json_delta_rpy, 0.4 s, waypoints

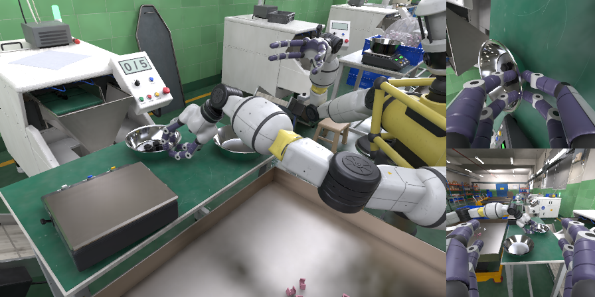R 472 -432 347, 77 63 -7, 64 -77 2, 202, tips 29 -117 235, 29 116 235, -29 116 235, -29 -116 235. L 1004 -164 47, 58 -31 -76, -67 36 -65, 14, tips 30 16 234, 29 -24 235, -29 -16 234, -29 16 235. Camera 921 859 680, -10 -84 -53, -100 9 5

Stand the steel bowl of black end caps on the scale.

{"right": {"position": {"x": -0.1, "y": 0.1, "z": 0.1}}, "left": {"position": {"x": 0.0, "y": -0.1, "z": 0.1}, "grip": 0.05, "thumb": {"thumb_x": 0.0, "thumb_y": -4.5, "thumb_z": 0.0}, "index": {"index_x": 0.0, "index_y": 3.9, "index_z": -1.0}, "middle": {"middle_x": 0.0, "middle_y": 5.1, "middle_z": -0.6}, "ring": {"ring_x": 0.0, "ring_y": -4.4, "ring_z": -1.2}}}
